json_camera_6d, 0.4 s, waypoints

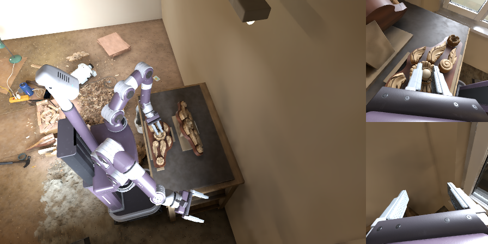R 89 393 1063, 89 38 26, -24 87 -43, 94. L -165 69 1628, 43 89 17, -83 46 -30, 25. Base. Camera 2302, 1 -54 -84
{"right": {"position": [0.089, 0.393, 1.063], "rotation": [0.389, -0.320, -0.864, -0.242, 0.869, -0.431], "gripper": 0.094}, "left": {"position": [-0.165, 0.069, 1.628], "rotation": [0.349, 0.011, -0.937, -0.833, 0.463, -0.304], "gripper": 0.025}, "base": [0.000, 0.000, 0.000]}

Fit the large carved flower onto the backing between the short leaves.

{"right": {"position": [0.089, 0.393, 1.063], "rotation": [0.389, -0.319, -0.864, -0.242, 0.870, -0.430], "gripper": 0.094}, "left": {"position": [-0.166, 0.074, 1.635], "rotation": [0.354, 0.009, -0.935, -0.828, 0.468, -0.309], "gripper": 0.000}, "base": [0.000, 0.000, 0.000]}
